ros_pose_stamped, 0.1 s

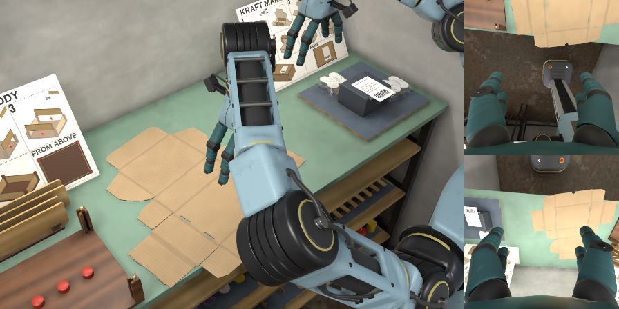R 541 -94 1226, 0 0 -100, 0 100 0, 112, tips 19 -66 131, 19 66 131, -19 66 131, -19 -66 131. L 414 248 1202, 0 0 -100, 0 -100 0, 112, tips 19 66 131, 19 -66 131, -19 -66 131, -19 66 131. Base. Camera -40 706 1808, 53 -50 -69, -69 -73 0
right_pose: {position: {x: 0.5411, y: -0.0944, z: 1.2260}, orientation: {x: 0.000, y: -1.000, z: 0.002, w: 0.002}}
right_gripper: {position: 0.1117}
right_thumb: {thumb_x: 0.0186, thumb_y: -0.0658, thumb_z: 0.1312}
right_index: {index_x: 0.0186, index_y: 0.0657, index_z: 0.1312}
right_middle: {middle_x: -0.0186, middle_y: 0.0657, middle_z: 0.1312}
right_ring: {ring_x: -0.0186, ring_y: -0.0657, ring_z: 0.1312}
left_pose: {position: {x: 0.4143, y: 0.2476, z: 1.2025}, orientation: {x: 1.000, y: 0.000, z: -0.002, w: 0.001}}
left_gripper: {position: 0.1117}
left_thumb: {thumb_x: 0.0186, thumb_y: 0.0661, thumb_z: 0.1310}
left_index: {index_x: 0.0186, index_y: -0.0661, index_z: 0.1310}
left_middle: {middle_x: -0.0186, middle_y: -0.0661, middle_z: 0.1310}
left_ring: {ring_x: -0.0186, ring_y: 0.0661, ring_z: 0.1310}
base: {forward: 0.0000, left: 0.0000, turn_left: 0.000}

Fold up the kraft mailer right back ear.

right_pose: {position: {x: 0.5405, y: -0.0944, z: 1.2276}, orientation: {x: 0.000, y: -1.000, z: 0.002, w: 0.002}}
left_pose: {position: {x: 0.4128, y: 0.2473, z: 1.2034}, orientation: {x: 1.000, y: 0.000, z: -0.002, w: 0.002}}
base: {forward: 0.0307, left: 0.0270, turn_left: -0.058}
